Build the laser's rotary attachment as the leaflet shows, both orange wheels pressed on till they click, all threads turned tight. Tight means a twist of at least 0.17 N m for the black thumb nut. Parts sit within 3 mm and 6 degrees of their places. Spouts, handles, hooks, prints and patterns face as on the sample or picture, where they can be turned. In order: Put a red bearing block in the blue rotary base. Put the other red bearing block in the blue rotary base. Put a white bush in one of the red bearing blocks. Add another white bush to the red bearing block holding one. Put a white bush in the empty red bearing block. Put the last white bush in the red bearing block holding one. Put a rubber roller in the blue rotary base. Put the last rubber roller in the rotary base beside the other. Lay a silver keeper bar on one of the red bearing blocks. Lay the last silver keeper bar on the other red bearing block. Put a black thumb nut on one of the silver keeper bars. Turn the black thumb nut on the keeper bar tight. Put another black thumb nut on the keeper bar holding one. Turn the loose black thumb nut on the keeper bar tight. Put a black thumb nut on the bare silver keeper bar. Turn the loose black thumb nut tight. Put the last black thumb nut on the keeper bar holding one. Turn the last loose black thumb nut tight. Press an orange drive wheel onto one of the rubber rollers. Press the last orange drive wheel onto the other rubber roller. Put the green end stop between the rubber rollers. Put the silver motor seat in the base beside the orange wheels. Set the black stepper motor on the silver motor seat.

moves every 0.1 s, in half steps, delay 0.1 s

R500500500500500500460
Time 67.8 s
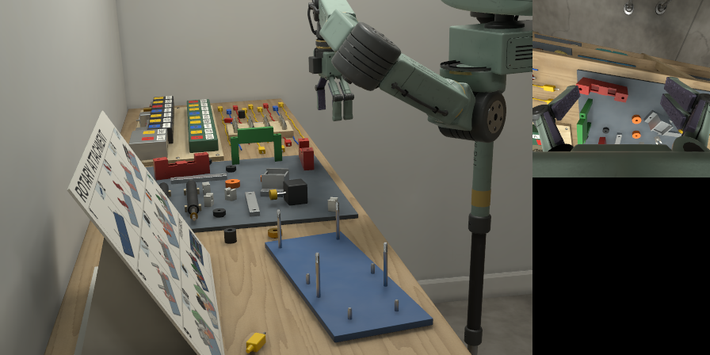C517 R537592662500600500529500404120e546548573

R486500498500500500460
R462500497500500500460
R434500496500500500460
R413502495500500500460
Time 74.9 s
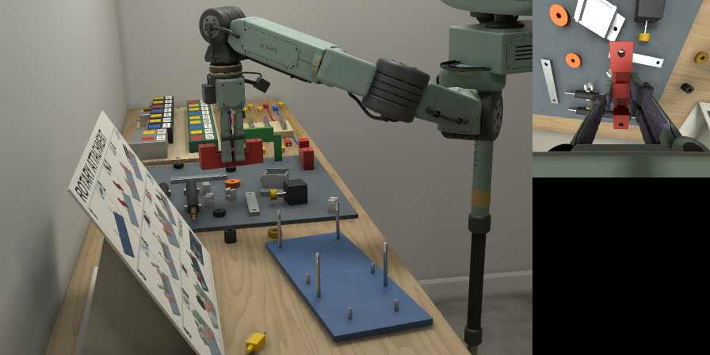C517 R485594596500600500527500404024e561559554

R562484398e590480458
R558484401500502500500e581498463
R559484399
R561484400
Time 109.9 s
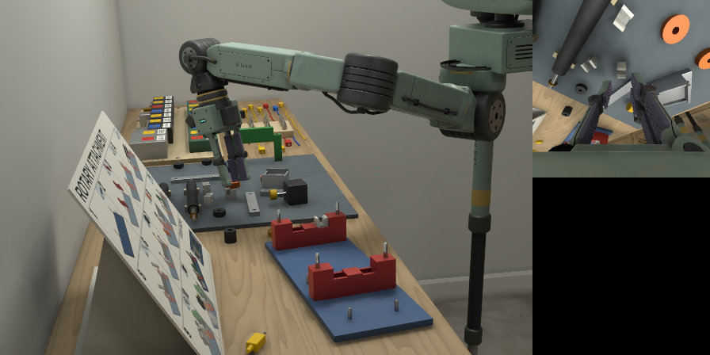C517 R482609605520597483564501577030e546558567

R500510500
R499510502
R500510500
R500508500
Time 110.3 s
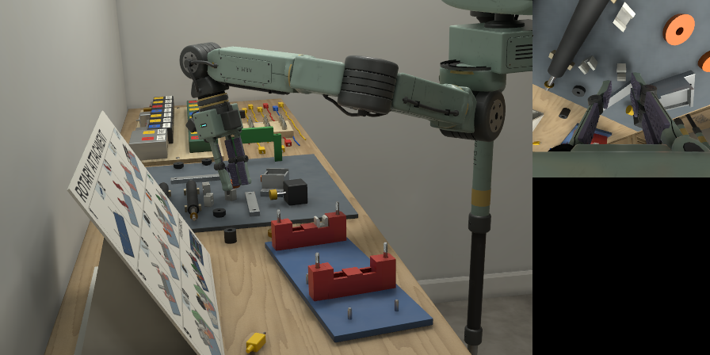C517 R482611605520597483564501577030e546559567

R500508500
R500508500
R500508500e502496501
R500506500e502494501
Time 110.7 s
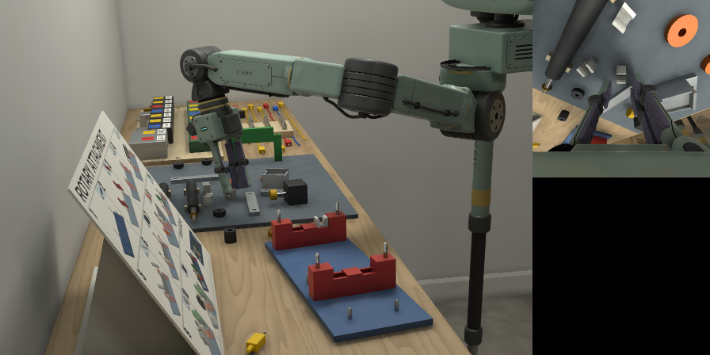C517 R482613605520597483564500577030e546559566

Re502494501
hold
R500500500502498501479
hold
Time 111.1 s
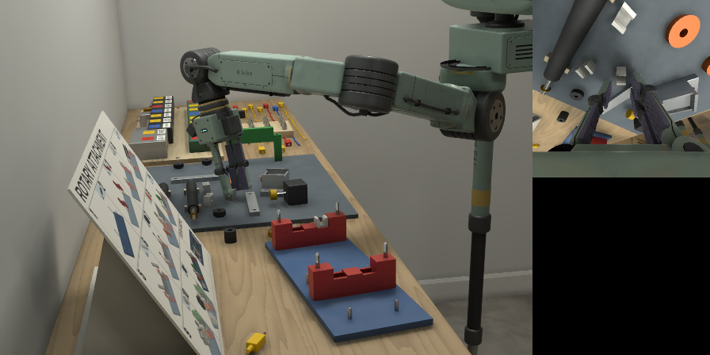C517 R482613605520597483563500577030e546559566

R500500500500500500500
hold
hold
hold
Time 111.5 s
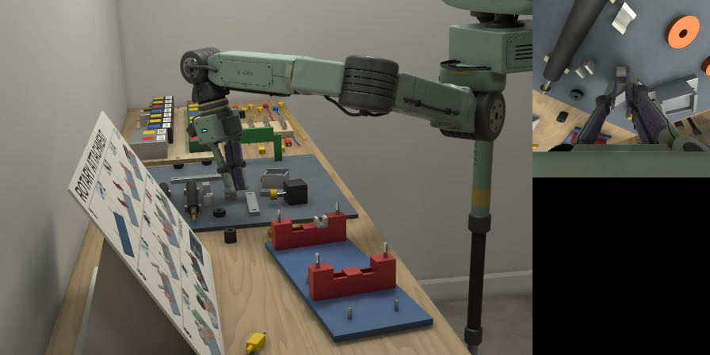C517 R482613605520597483563500577014e546559566

hold
R500500500500500500495
hold
hold
hold
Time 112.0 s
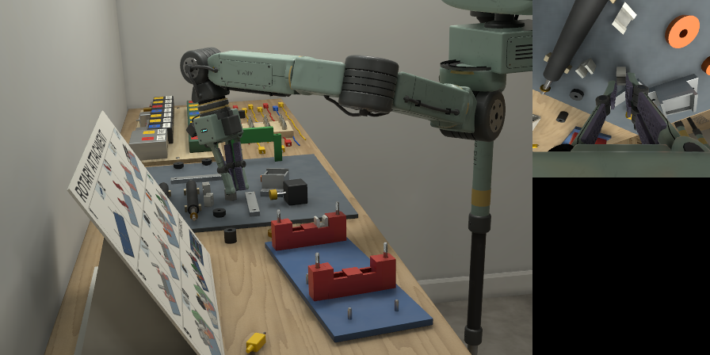C517 R482613605520597483563500577013e546559566

hold
R501476498
R504454491500496500500
R517442466500486500500
R532446437500474500500
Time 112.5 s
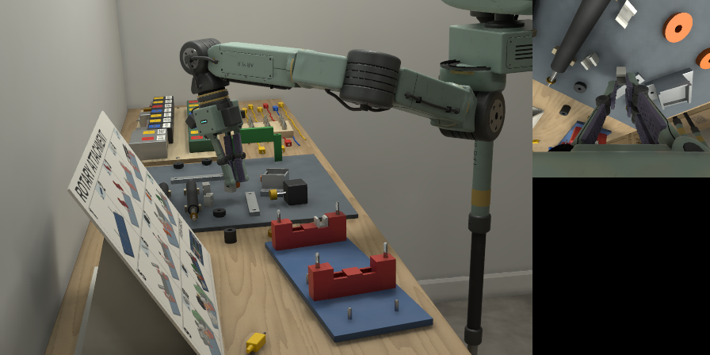C517 R483605602520597484560500580013e548555566

R540458417500466500500
R543472412501464498500
R543484410501464498500
R544488408498462499500
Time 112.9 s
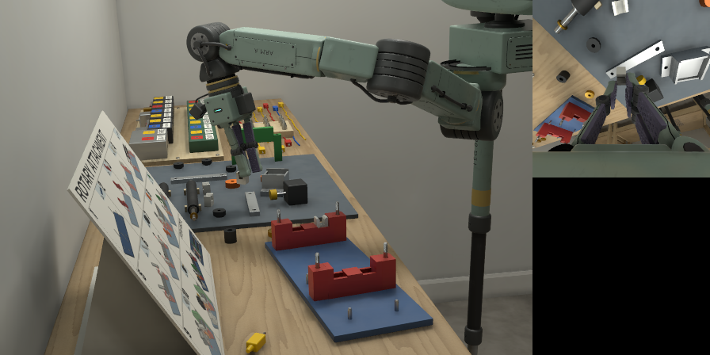C517 R492599584523597491539500592013e561552557

R546490409498462499500
R545490411500464500500
R543490410500464500500
R544492408498462499500
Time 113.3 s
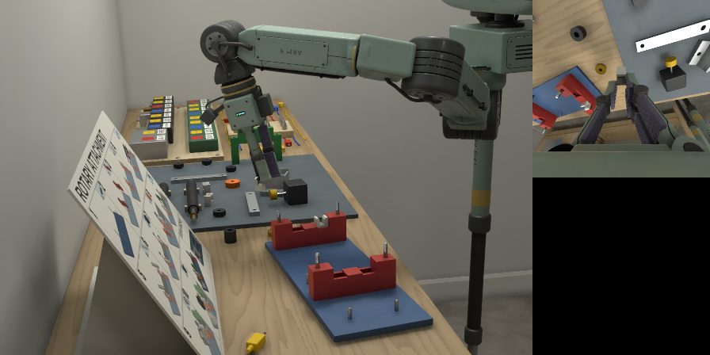C517 R502596565525597497512500599013e574551550

R543494412499462497500
R541496415501466498500
R538500423500470500500
R532506437500474500500
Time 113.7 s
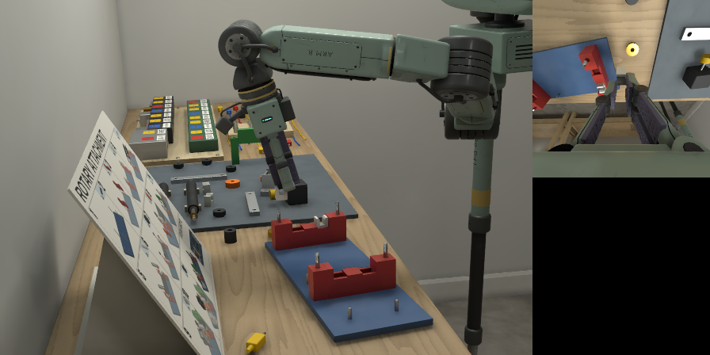C517 R510596547525597504487499599013e584551546

R523512453498480499500
R517518461498484499500
R510526476
R505532489500496500500
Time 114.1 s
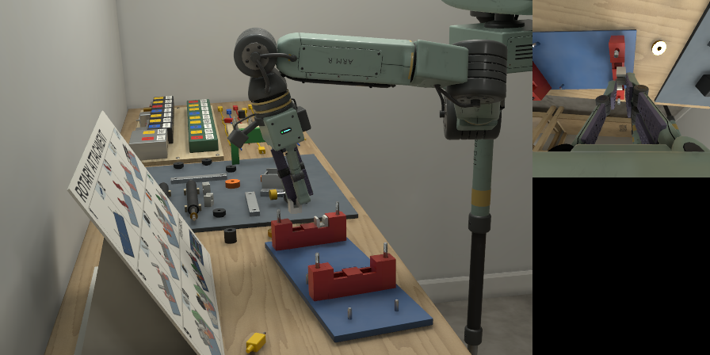C517 R514599539525597506475500597013e588553545

R501524498
hold
hold
hold
hold
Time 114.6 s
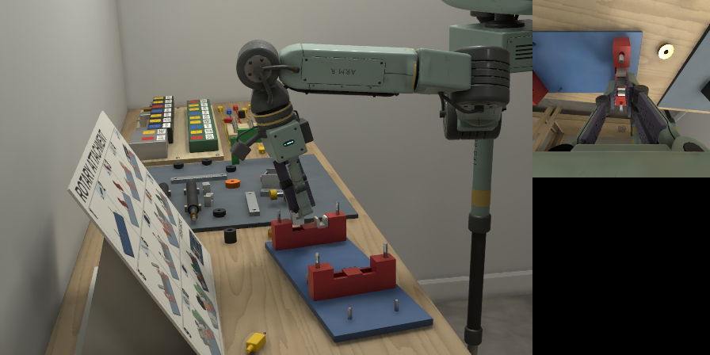C517 R514602539525597507475500597013e588555544

hold
R498502499500502500500
R496506500
R496510500
R498512499
R500512500
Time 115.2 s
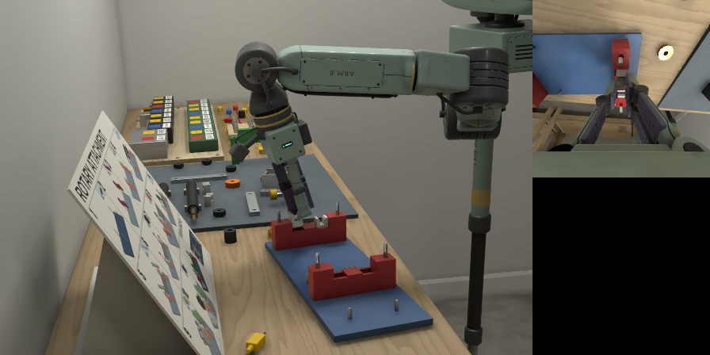C517 R514604539525597506475500597013e588555544

R500512500
R500512500
R500510500
R500506500
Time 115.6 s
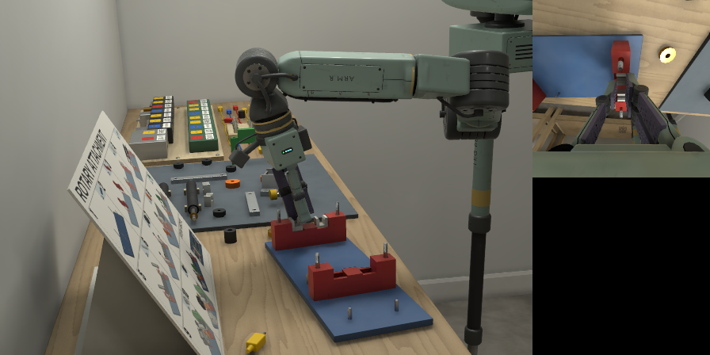C517 R514606539525597506475500597013e588556543

hold
hold
R500500500500500500510
R500500500500500500508
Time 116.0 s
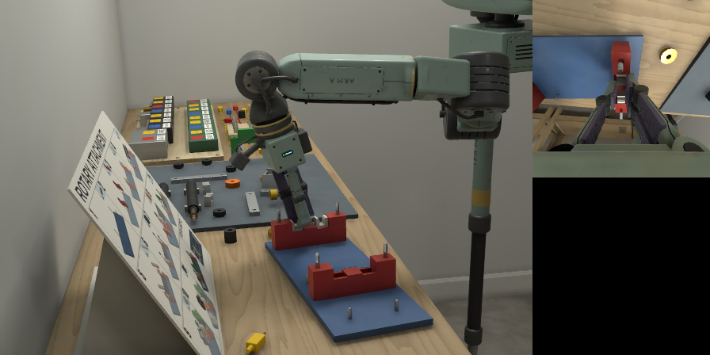C517 R514607539525597506475500597014e588557543

hold
hold
R500496500
R499476502500502500500
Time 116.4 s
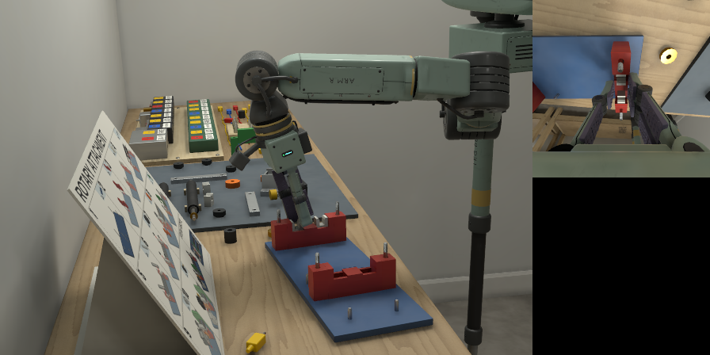C517 R514606539525597506475500597021e588556543

R497456507499508502500
R487456520499520502500
R477470534498530504497
R472488540500536504500
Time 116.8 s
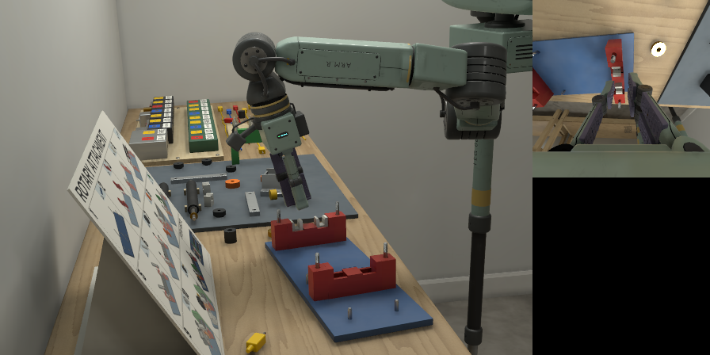C517 R511599543524597503488500599021e586553545

R472496540500538504500
R472500540500540504500
R471504542500540504500
R471506542502538505500
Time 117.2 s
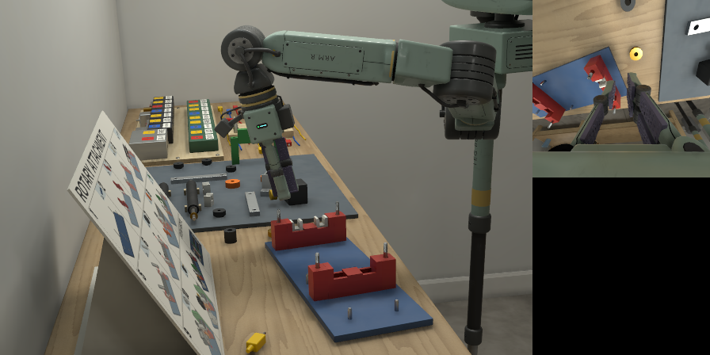C517 R505598551521598496516500599018e581553547

R472504540502538505500
R472504540502540505500
R471504542502540505500
R472506540502538505500
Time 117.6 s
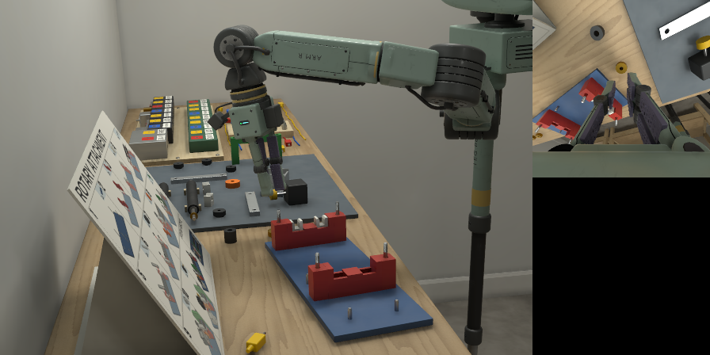C517 R499599560516598492543500590018e577554548

R471504542502538505500
R471504542503538503500
R471504542505538504500
R471506542505540504500
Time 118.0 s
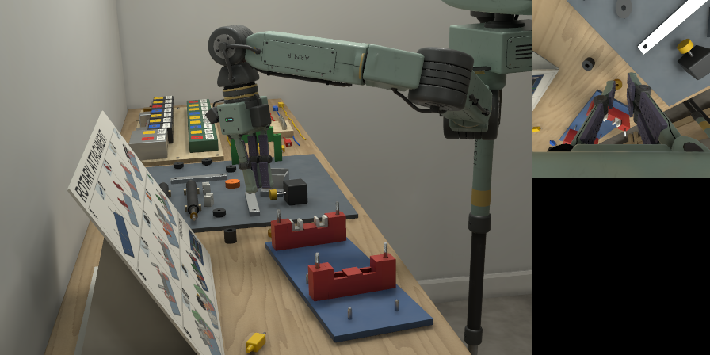C517 R493600569510599491567500574018e572556549

R472506540503538503500
R472504540503538503500
R471504542505538504500
R474504541506538502500
